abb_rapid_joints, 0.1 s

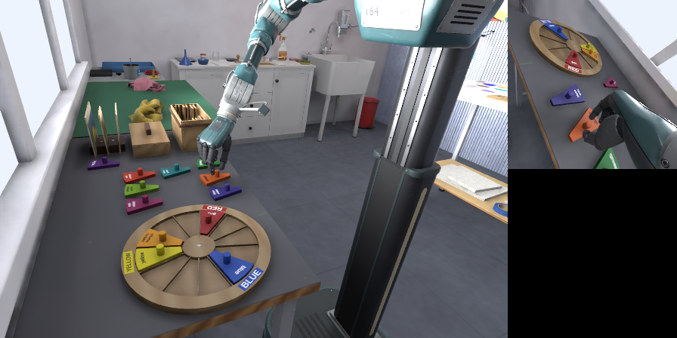R joints -9 73 -44 114 16 -20 40, 330 -257 37, 1 0 -100, 87 50 1, 12, tips 15 28 125, 15 66 126, 6 44 74, -10 40 66, -22 39 59. Torso joints 842. Base. Camera 573 451 425, -40 -79 -46, -90 42 6
MoveAbsJ [-8.6,73.5,-44.3,114.3,16.2,-20.1,39.6], vmax, fine, tool0;
g_MoveTo 12.0;
Set_thumb [14.9,27.8,124.6];
Set_index [15.1,65.8,126.0];
Set_middle [5.9,43.8,74.3];
Set_ring [-10.1,39.9,65.7];
Set_little [-21.5,39.0,59.5];
Set_torso [841.8];
Set_base [0.0,0.0,0.0];

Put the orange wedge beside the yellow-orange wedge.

MoveAbsJ [-8.2,71.9,-44.9,112.4,16.0,-19.5,38.7], vmax, fine, tool0;
g_MoveTo 2.9;
Set_thumb [14.9,33.8,124.6];
Set_index [16.1,58.0,126.0];
Set_middle [5.7,44.0,74.4];
Set_ring [-10.2,39.9,65.4];
Set_little [-20.7,39.2,59.5];
Set_base [-0.1,-0.1,0.0];
